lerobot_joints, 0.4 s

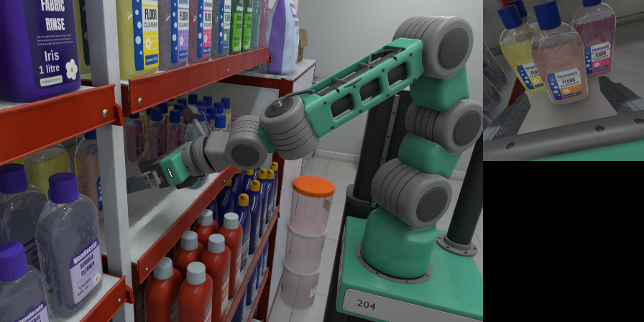R joints 51 -15 32 107 34 -3 20, 252 -542 95, 1 -90 -43, -100 -1 0, 110. Torso joints 541. Camera 824 -152 406, -89 -25 -37, -30 95 6
{"j1.pos": 51.5, "j2.pos": -15.2, "j3.pos": 32.4, "j4.pos": 107.3, "j5.pos": 33.7, "j6.pos": -3.1, "j7.pos": 20.3, "grip.pos": 100, "t1.pos": 540.5}

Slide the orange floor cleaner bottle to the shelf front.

{"j1.pos": 59.0, "j2.pos": -8.9, "j3.pos": 31.5, "j4.pos": 100.5, "j5.pos": 24.9, "j6.pos": -4.7, "j7.pos": 14.6, "grip.pos": 100, "t1.pos": 540.5}
